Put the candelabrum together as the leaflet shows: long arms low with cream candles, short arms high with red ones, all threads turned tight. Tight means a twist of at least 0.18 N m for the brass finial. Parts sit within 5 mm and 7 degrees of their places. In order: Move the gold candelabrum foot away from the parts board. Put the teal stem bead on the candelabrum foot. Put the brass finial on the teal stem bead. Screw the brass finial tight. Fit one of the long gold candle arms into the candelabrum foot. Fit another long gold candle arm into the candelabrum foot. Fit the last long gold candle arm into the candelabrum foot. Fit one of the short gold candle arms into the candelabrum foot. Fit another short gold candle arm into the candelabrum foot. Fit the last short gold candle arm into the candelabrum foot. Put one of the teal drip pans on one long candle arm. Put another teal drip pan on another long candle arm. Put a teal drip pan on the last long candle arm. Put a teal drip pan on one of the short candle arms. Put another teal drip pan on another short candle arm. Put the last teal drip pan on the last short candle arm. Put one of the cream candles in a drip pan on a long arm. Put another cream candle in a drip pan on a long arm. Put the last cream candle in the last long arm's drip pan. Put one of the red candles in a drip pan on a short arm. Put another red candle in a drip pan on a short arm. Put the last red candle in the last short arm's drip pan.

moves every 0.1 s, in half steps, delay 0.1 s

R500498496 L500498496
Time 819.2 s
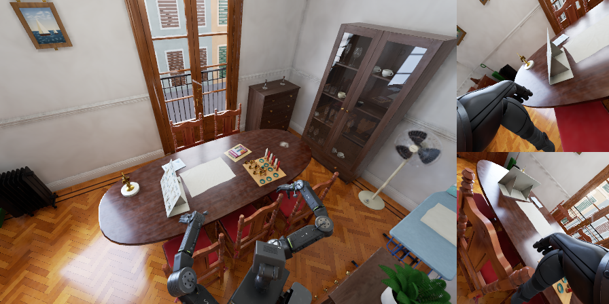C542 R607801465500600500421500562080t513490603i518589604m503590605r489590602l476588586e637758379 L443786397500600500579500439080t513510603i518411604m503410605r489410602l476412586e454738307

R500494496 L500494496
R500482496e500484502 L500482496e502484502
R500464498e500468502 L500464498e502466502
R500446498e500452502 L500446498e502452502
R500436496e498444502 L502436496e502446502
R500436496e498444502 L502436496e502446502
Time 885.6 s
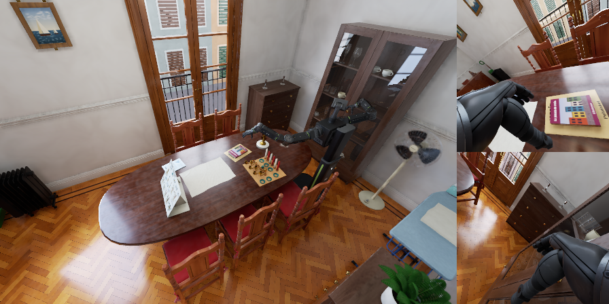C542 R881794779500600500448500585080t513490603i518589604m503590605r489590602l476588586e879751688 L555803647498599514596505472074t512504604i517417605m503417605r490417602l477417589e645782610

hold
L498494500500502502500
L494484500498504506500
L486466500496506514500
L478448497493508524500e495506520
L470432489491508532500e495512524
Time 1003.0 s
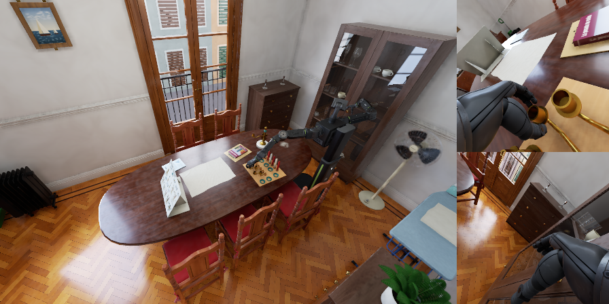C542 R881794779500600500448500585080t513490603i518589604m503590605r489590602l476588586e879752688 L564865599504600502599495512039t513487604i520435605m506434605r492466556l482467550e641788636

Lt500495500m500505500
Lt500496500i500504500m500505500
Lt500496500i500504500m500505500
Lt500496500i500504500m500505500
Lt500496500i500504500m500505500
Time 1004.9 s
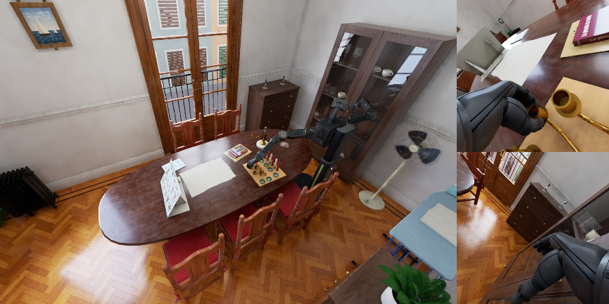C542 R881794779500600500448500585080t513490603i518589604m503590605r489590602l476588586e879752688 L564865599505600502599495512018t513477604i520446605m505446605r492467550l483467545e641789635

L500476496509500484500
L500466498506500488500r500499499l500499499
L502458498
L502456500r500499499
L502466502t501482495i499508498m500509497r500499499l500499499
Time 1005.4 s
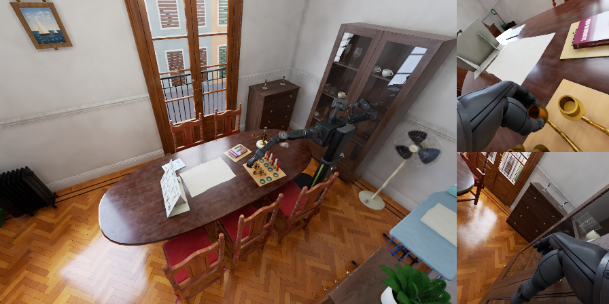C542 R881794778500600500448500585080t513490603i518589604m503590605r489590602l476588586e879752688 L564859599514599507598486512018t513477604i520446605m505446605r492466548l482466544e641787633

Lt501480493i499509497m500510496
Lt501478492i498510497m500511496r500499499
Lt501477491i498511496m500512495l500499500
Lr500499499
Lm499512495
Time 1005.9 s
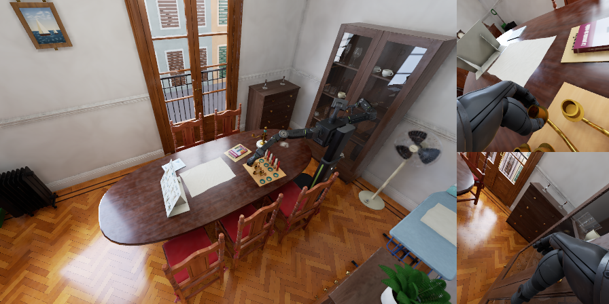C542 R881794779500600500448500585080t513490603i518589604m503590605r489590602l476588586e879752688 L564856599514599507598485512018t513476604i520446605m506446605r492465547l482465543e640786633

L502486500
L502466500500498500500
Re500500498 L512440510500492500500e497450538
L525416527500484500500e502424574
L546410550500470502500e512410616
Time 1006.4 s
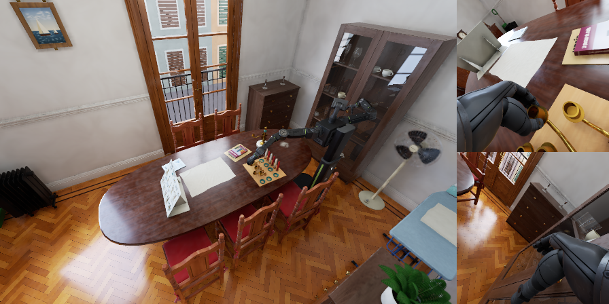C542 R881794778500600500448500586080t513490603i518589604m503590605r489590602l476588586e879752688 L564850600514599507598486514018t512476604i520446605m505446605r492464547l482465543e640779639

L570420570498456502500t503477492e527416647
L587436587496444502500e547434668
L597452595496438502500e564452670
L601462599496436502500e579470663
L601468599496436502500
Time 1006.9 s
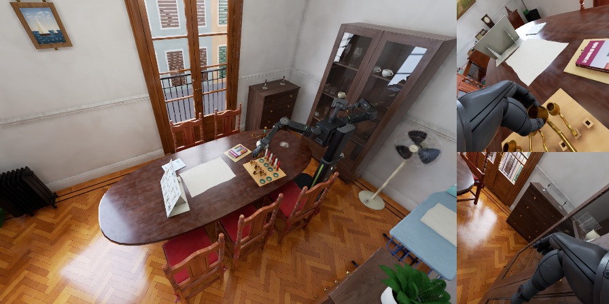C542 R881795779500600500448500586080t513490603i518589604m503590605r489590602l476588586e879751688 L579836616508599510588489547018t512476604i520446605m505446605r492464547l482465543e650765672

L601470601496436500500
L599470601496436500500
L599470601496436500500e616522616
L599472601496436500500e619506596
L599472601496436498500e616490576
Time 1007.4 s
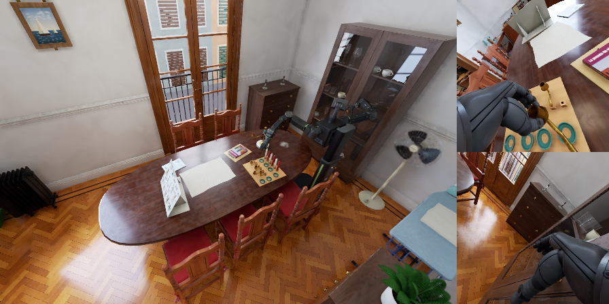C542 R881795779500600500448500585080t513490603i518589604m503590605r489590602l476588586e879751688 L600829638501600509558492581018t512476604i520446605m505446605r492464547l482465543e673767699

L599472599494434498500e612482560
L599470599494434498500e607476546
L597470599494434498500e599470533
L597470599494436496500e587462521
L581476583494446496500t504477492e568466512
